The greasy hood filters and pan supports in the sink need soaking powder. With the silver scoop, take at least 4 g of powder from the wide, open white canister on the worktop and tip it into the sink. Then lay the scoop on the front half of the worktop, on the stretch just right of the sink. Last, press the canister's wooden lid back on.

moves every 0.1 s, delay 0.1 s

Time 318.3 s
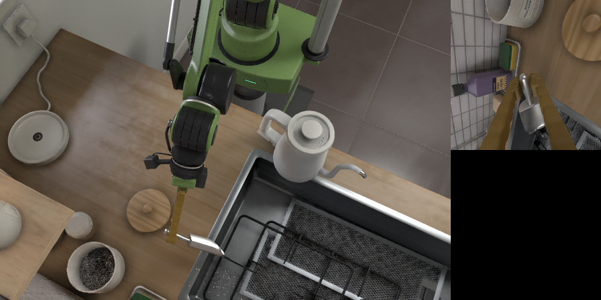C569 R471725289480575437498564577011e518600444

R487510550522501489500
R488512552522500489500
R489512552523501490500
R488512551523501490500
R488512551523500490500
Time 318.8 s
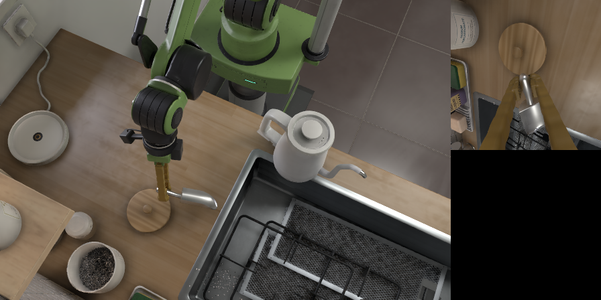C569 R465731316497596471509529595011e519599448

R488513552523500489500
R489513551522500490500
R489516543519500492500
R491519534514500494500
R494521522509500497500
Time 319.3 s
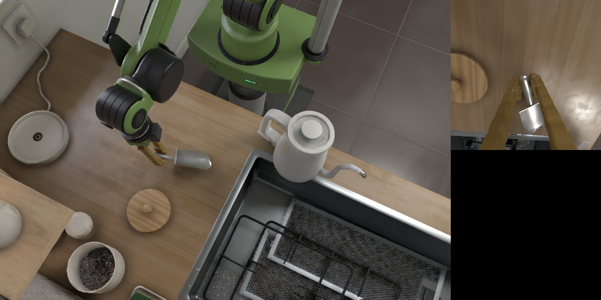C569 R460739339514599503511495599011e513600440

R496520512
R498514504
R500507501500500500516
R501502501
hold
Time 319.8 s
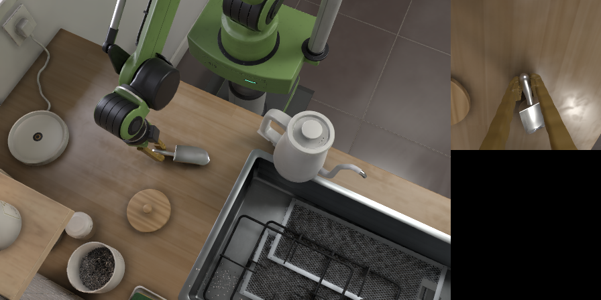C569 R459746342515599507511491599014e510601436

hold
hold
hold
hold
hold
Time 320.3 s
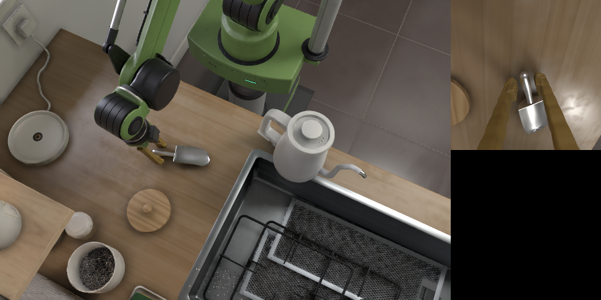C569 R459746342515599507511491599027e510601436

hold
R500491501500500500509
R500483500500500501512
R500477495500499505500
R499475487500499510514
R498482477499498518500
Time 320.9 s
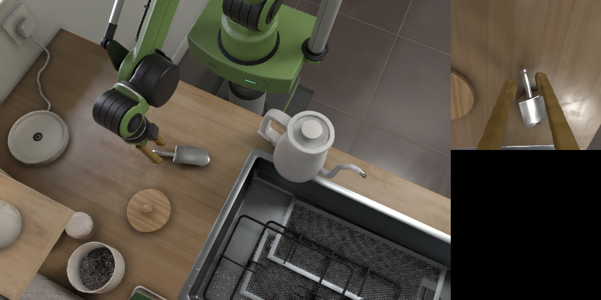C569 R459739340510599507511492599039e513600441

R497491470499497525503
R497496464499496529500
R497497462499496530503
R497497462498496530500
R497497463498496530500
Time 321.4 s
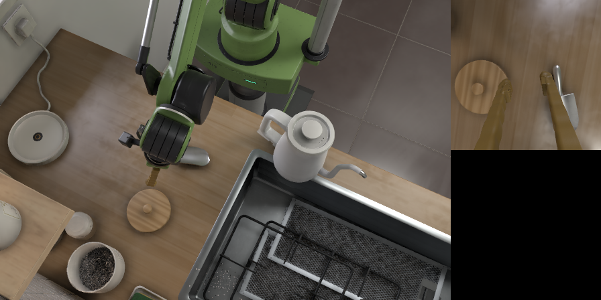C569 R457735323463593507508496600048e516601432

R497496464499496529500
R498496466499496526500
R499497475499497520500
R499497485499498513503
R500498494499499506500
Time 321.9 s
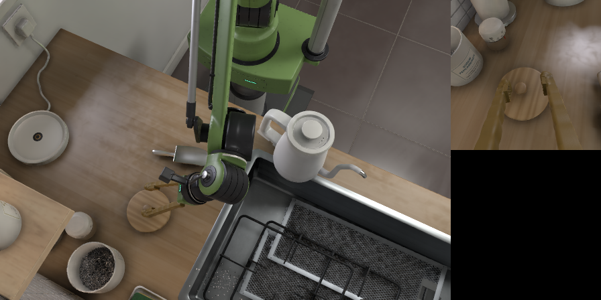C569 R455734306426567502502500600048e517606414

R500499499500500502500
R500499501
hold
hold
hold
hold
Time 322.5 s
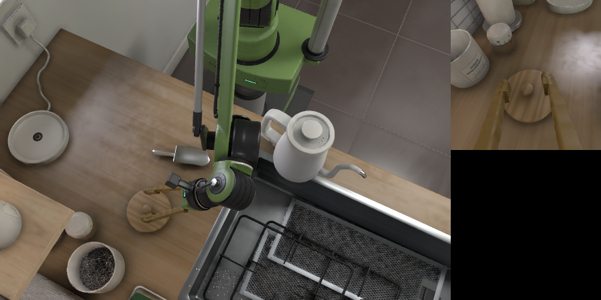C569 R455734304423564502502500600051e517607412

R498504501499500500491
R496511501499500500484
R493517501500500500500
R492519500
R494516500
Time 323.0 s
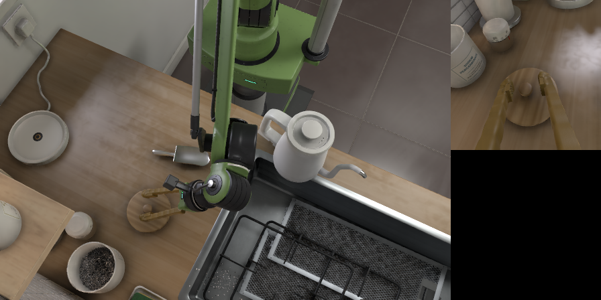C569 R452741304423564501502500600035e516609407

R497509501
R499503501
hold
R501500501500500500490
R501500501500500500490
R501500501500500500490
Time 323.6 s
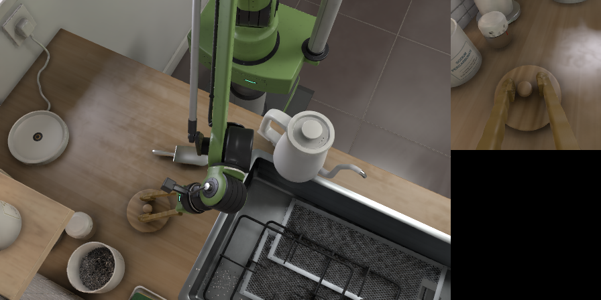C569 R451743305423564501502500600034e515610405

R500500500500500500490
R500500501500500500490
R500500501500500499490
R500500502500500499490
R500500501500500500490
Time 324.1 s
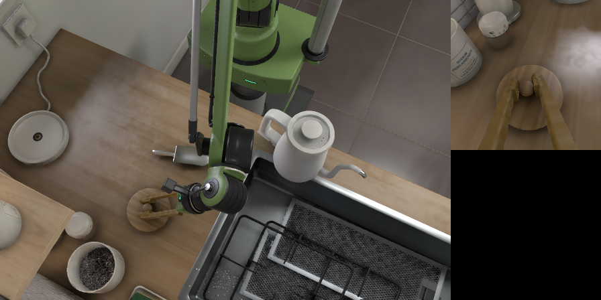C569 R451743304423564502502500600019e515609405

R500500501500500500490
hold
hold
R499493500
R498484499
R497470497
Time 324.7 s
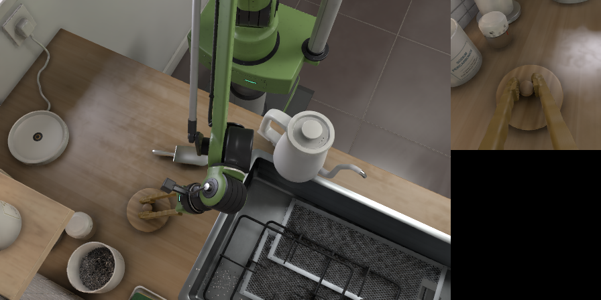C569 R450740304424565502502500600019e515609407

R496459494
R495455492
R492457489
R486467482
R481479474
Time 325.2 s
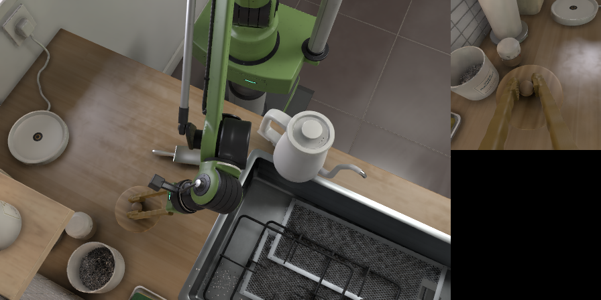C569 R447721299424565502502500600019e516605417

R477490467
R476496466
R481499474
R489499483
R495498493
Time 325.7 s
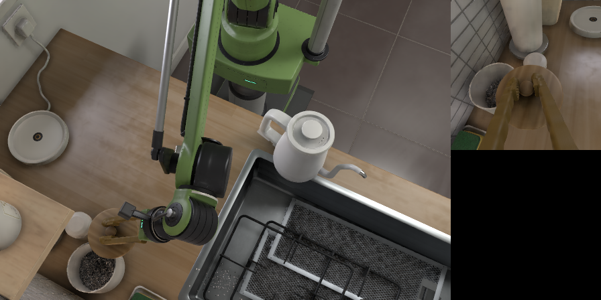C569 R435718283424565502502499600019e512610405

hold
hold
hold
R495500492502500499500
R489501482504500497500
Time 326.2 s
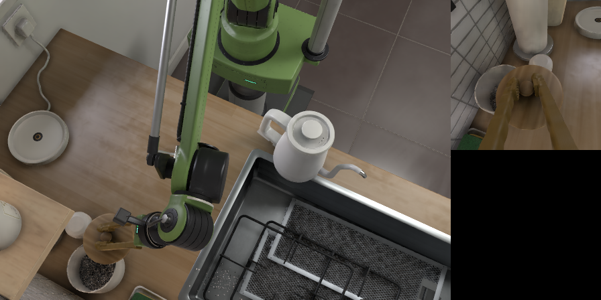C569 R435718282424564502502500600019e511610404

R484504473505500496500
R483504471505500496500
R485505477504500498500
R490505486
R496502494
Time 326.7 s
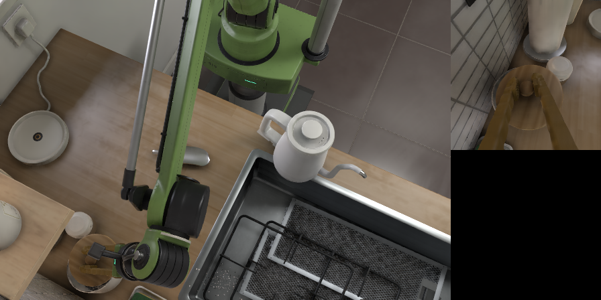C569 R426721269428568508502491600019e506618391

R497501496
R498501496498500501500
R499501498496500502500
R500501500494499504500
R501503502494499504500
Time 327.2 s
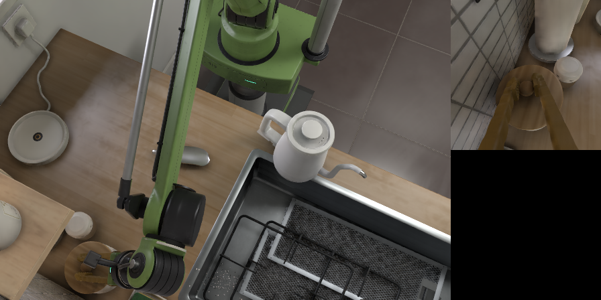C569 R425723267425566504502496600019e506618390

R501504502496500503500
R501505501
R500506500500500500500
R500507500
hold
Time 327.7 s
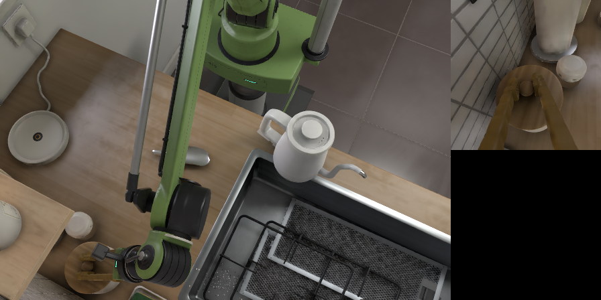C569 R425723267423564501502500600019e506618390

hold
R500504500500500499523
R500501500
R500499500
hold
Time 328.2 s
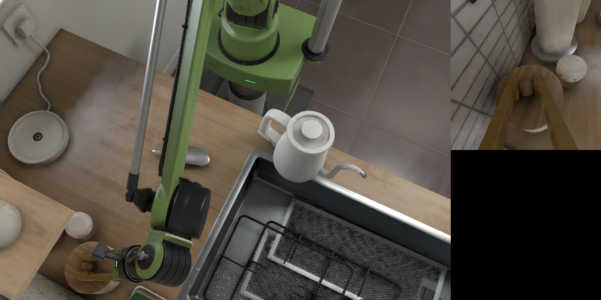C569 R425723267423564501502500600025e506618391

hold
R501498502500500500513
R505492501
R511485502500500500510
R520477506
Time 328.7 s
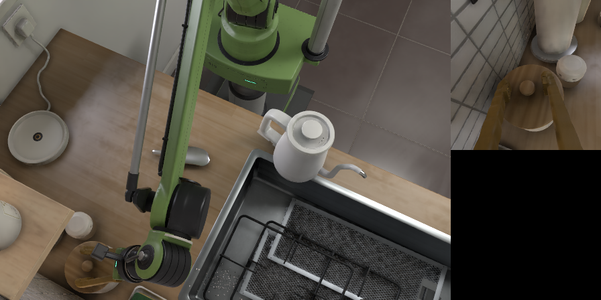C569 R426721267423564501502500600052e507617392

R527470512500500500505
R533469519
R533473522
R525480519
R516488513
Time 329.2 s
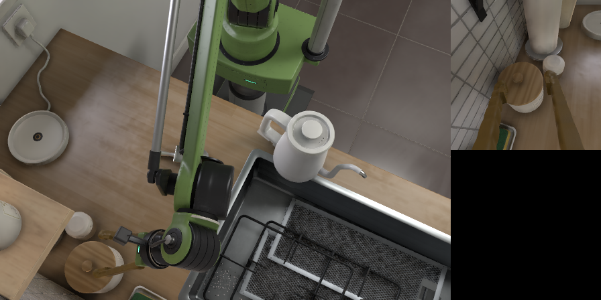C569 R442707276424564501501500600060e514609405

R508494506
hold
R501499501
hold
hold
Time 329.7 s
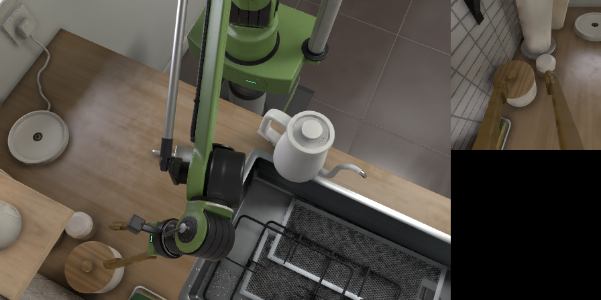C569 R444706277424564501502500600060e515609407

hold
hold
hold
hold
hold
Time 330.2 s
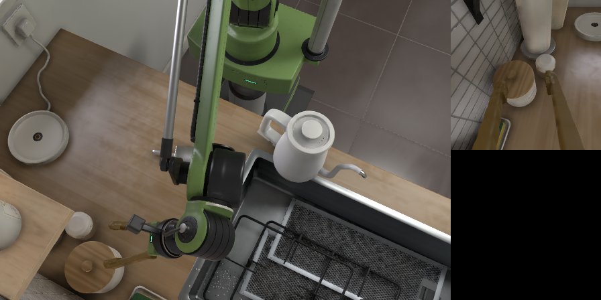C569 R444706277424564501502500600060e515609407

hold
hold
hold
hold
hold
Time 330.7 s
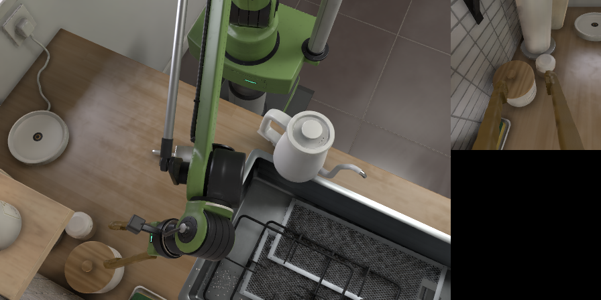C569 R444706277424564501502500600060e515609407

done
